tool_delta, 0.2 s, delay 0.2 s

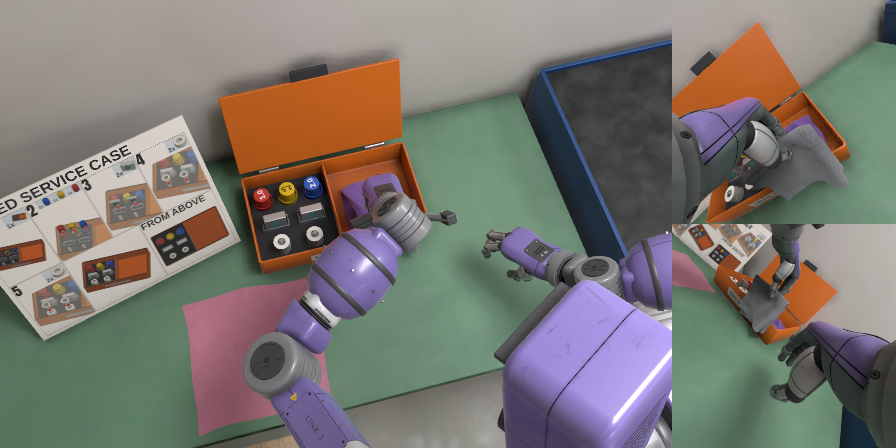R 275 1209 468, -17 97 19, -65 -26 71, 40, tips 15 19 124, 24 74 125, 6 75 125, -10 40 66. L 66 1175 559, 0 100 3, 24 3 -97, 0, tips 15 -41 122, 20 -56 125, 4 -55 125, -13 -52 122. Base. Camera 1300, -2 91 41, 100 3 0

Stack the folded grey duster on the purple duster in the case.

R500500500500500500501t500500500i500500500r500500500 L500471512500500500500t502489496i500509497m500502499r500500500 B500500500
